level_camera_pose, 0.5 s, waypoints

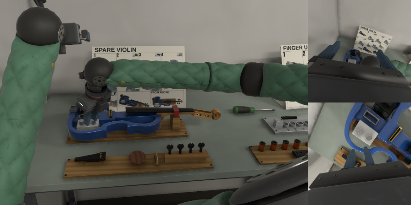R -213 520 836, -25 94 23, 60 -3 80, 25. L -241 219 769, -7 36 93, 99 -6 9, 110. Base. Camera 1503, 1 47 88, 100 -1 0
R447630459475594523560497580025 L440555442493536593599494509110 B500500500

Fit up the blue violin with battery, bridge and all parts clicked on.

R447634444470595510527499596046
